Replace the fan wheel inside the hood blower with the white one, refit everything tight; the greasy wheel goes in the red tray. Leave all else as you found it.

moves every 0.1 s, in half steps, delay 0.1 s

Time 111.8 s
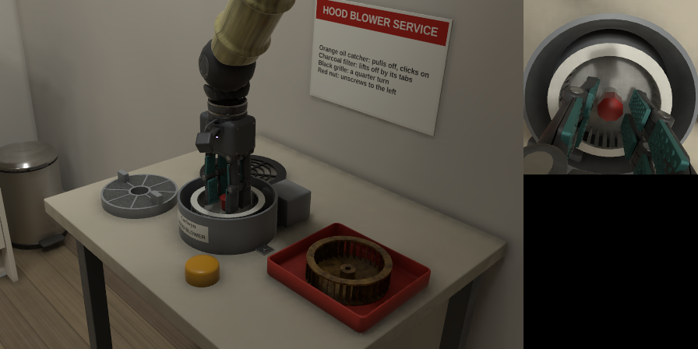C526 R488615467500600499420500560037e521467394

R499500502500420500500
R500500500500448500500
R500500500500474500500
hold
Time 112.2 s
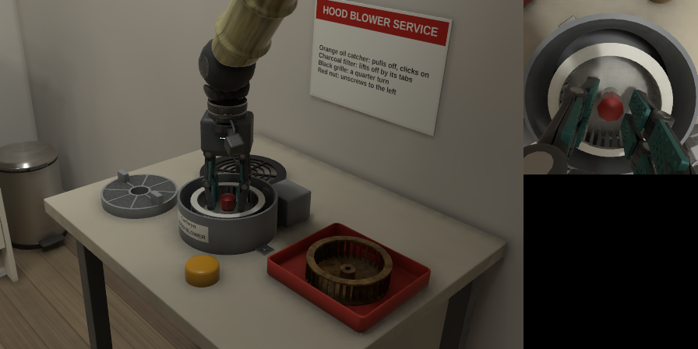C526 R488616467500600499400500505037e523470392

hold
R498500499500500500476
hold
hold
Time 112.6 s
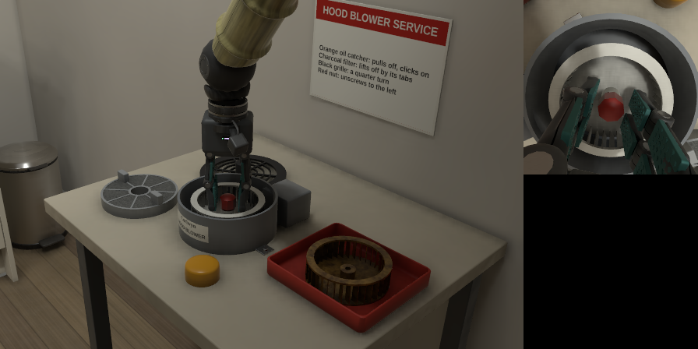C526 R488616467500600499400500501034e523470392

hold
R500498500500502500490
R500500500500512500490
R500502500500528500500
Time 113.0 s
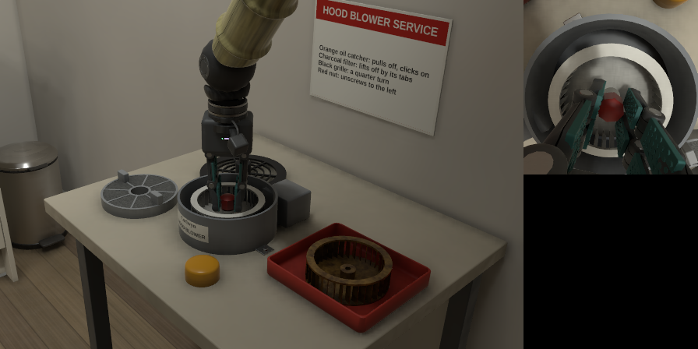C526 R488616467500600499400500501024e523470392

R500502500500558500500
R500502500500586500500e490484512
R499502502500600500500
R499502502500604500500
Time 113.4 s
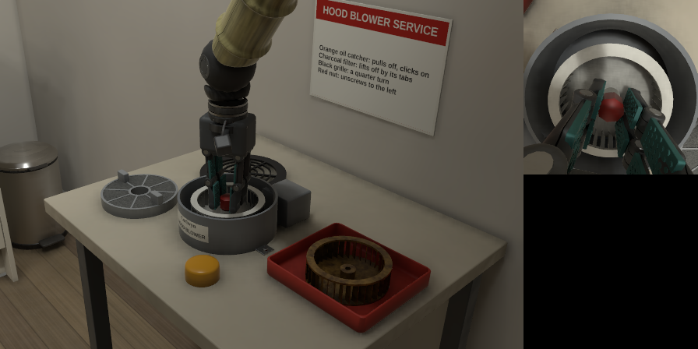C526 R488616467500600500409500542024e522468393

R499502502500604500500
R500502500500604500500
R497502500500604500500
R497502500500604500500
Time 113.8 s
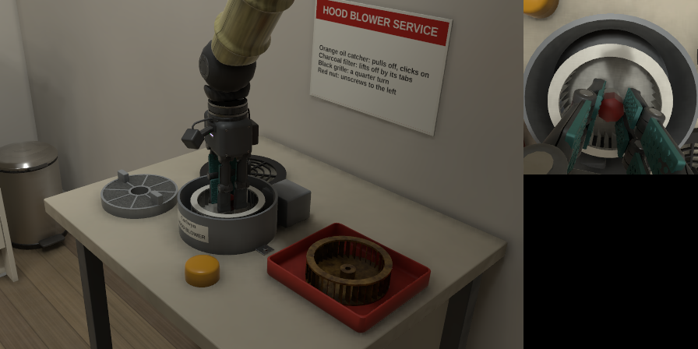C526 R489616466500600500475500597024e519465397

R496502502500604500500
R499500502500604500500e481478520
R499500502500604500500
R497500503500604500500
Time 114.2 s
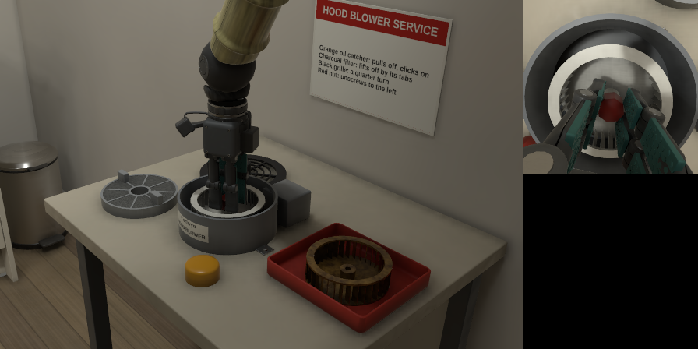C526 R489616466500600500542500591024e517462399

R499500502500604500500
R499500502500604500500e471476528
R499500502500604500500
R499500502500604500500
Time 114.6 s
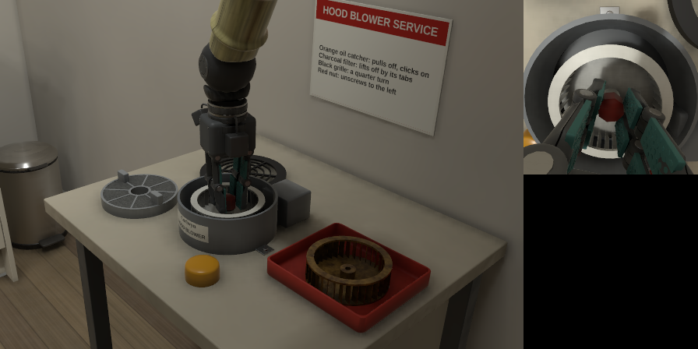C526 R489616466500600499597500525024e510456406

R499500502500604500500e463476532
R499500502500604500500
R499500502500604500500
R499500502500604500500e454478537
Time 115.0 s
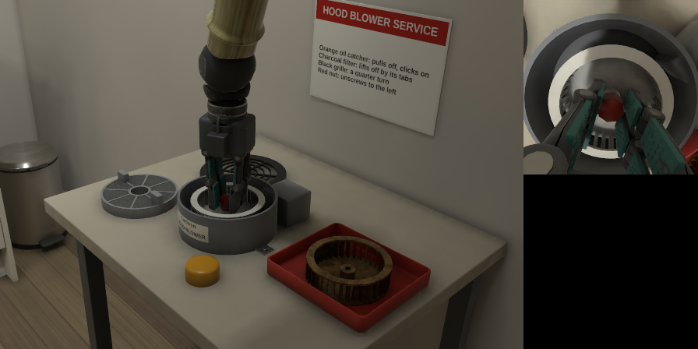C526 R489616466500600499590500457024e504452411

R499500502500604500500
R499500502500604500500
R499500502500604500500
R499500502500604500500e447484536
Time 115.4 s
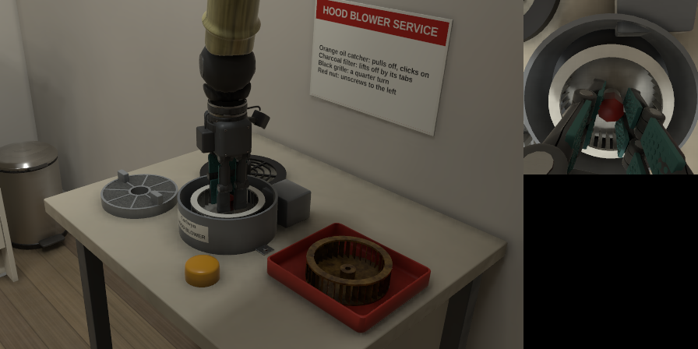C526 R489616466500600499524499403024e492447420

R499500502500604500500
R499500502501602498500
R499500502501588498500e469494519
R499500502500566500500e489498507
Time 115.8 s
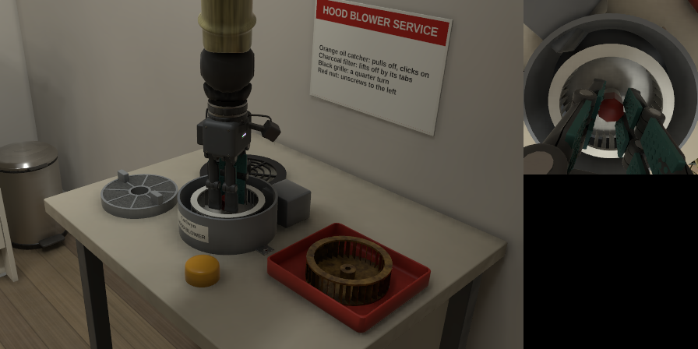C526 R489616466500600499457499410024e484445425

R499500502500538500500
hold
hold
R499500502501500498513
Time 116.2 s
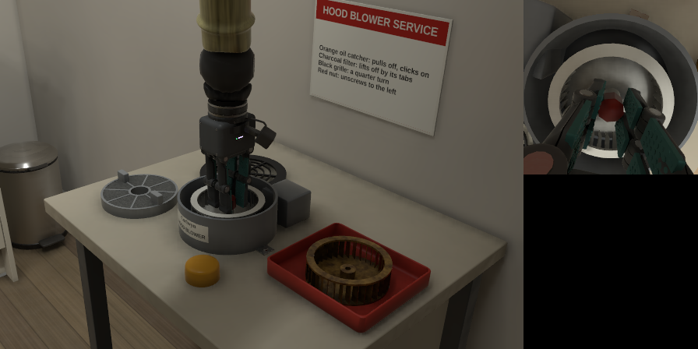C526 R489616466500600499430499429024e482445427

hold
R497500500500498500500
R498500499
R500500497500498500500e509502495
